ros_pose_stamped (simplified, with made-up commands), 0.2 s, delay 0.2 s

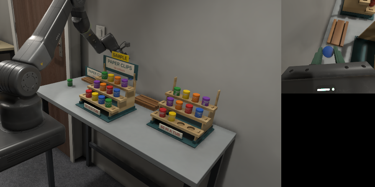R 695 15 970, 24 -61 -75, -93 -36 0, 32. Base. Camera -241 -808 1358, 73 57 -38, 64 -76 9
pose: {position: {x: 0.6950, y: 0.0149, z: 0.9695}, orientation: {x: 0.772, y: -0.531, z: 0.289, w: 0.197}}
gripper: {position: 0.0318}
base: {forward: 0.0000, left: 0.0000, turn_left: 0.000}

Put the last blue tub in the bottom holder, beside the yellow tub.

pose: {position: {x: 0.6761, y: -0.0256, z: 1.0589}, orientation: {x: 0.772, y: -0.530, z: 0.289, w: 0.196}}
gripper: {position: 0.0288}
base: {forward: 0.0000, left: -0.0001, turn_left: 0.000}
